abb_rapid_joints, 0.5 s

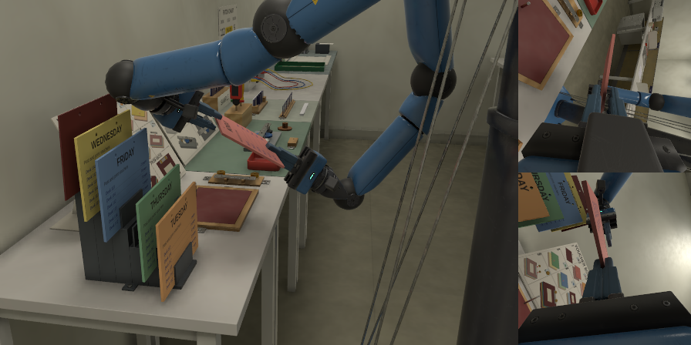R joints -5 -20 60 -3 81 92, 358 -179 183, 84 13 53, -52 -8 85, 4. L joints -24 48 29 57 -103 -41, 484 -161 262, -64 -61 -46, -54 -8 84, 16. Torso joints 801. Base. Camera 415 933 533, -3 -94 -34, -100 3 0
T_ROB_R: MoveAbsJ [-5.1,-19.8,60.5,-3.1,81.3,92.5], vmax, fine, tool0;
T_ROB_R: g_MoveTo 4.4;
T_ROB_L: MoveAbsJ [-23.7,48.5,28.8,57.1,-103.4,-40.8], vmax, fine, tool0;
T_ROB_L: g_MoveTo 15.6;
Set_torso [800.9];
Set_base [0.0,0.0,0.0];

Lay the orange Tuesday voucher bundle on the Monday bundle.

T_ROB_R: MoveAbsJ [-3.7,-21.2,60.9,-1.1,76.1,91.8], vmax, fine, tool0;
T_ROB_R: g_MoveTo 0.4;
T_ROB_L: MoveAbsJ [-19.8,39.7,49.8,49.2,-109.1,-47.8], vmax, fine, tool0;
